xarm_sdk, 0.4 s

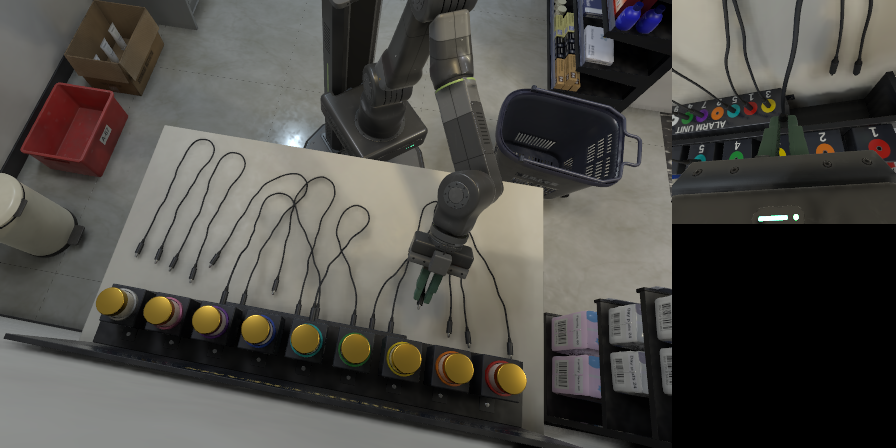R 626 -272 111, 48 -51 -71, 73 68 0, 10. Base. Camera 662 -495 882, -30 17 -94, 47 88 1
arm.set_servo_cartesian([626.2, -272.2, 111.5, 180.0, 44.8, 133.1])
arm.set_gripper_position(79)
base.move(0.0, 0.0, 0.0)

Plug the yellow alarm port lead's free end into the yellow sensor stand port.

arm.set_servo_cartesian([634.8, -320.9, 158.8, 180.0, 45.1, 140.8])
arm.set_gripper_position(0)
